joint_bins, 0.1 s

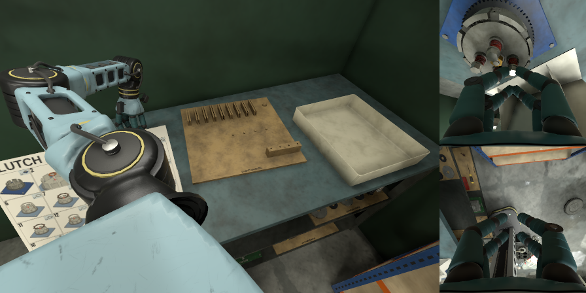R joints 95 64 -84 113 -84 99 -23, 434 -259 273, 0 0 -100, -30 -96 0, 15, tips 19 -16 131, 19 15 131, -19 16 131, -19 -16 131. L joints 90 115 -110 71 -86 94 -99, 95 669 121, -31 -23 -92, 59 -81 0, 6, tips 19 11 129, 19 -12 130, -19 -4 131, -19 6 130. Torso joints 742. Base. Head 58 49. Camera 93 67 640, 34 56 -75, 85 -52 0

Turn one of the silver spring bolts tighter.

128 128 128 128 128 128 128 34 128 128 128 128 128 128 128 128 128 128 128 128 128 128 129 129 128 128 128 0 128 134 131 127 117 134 128 117 135 128 139 134 128 128 128 128 128 128
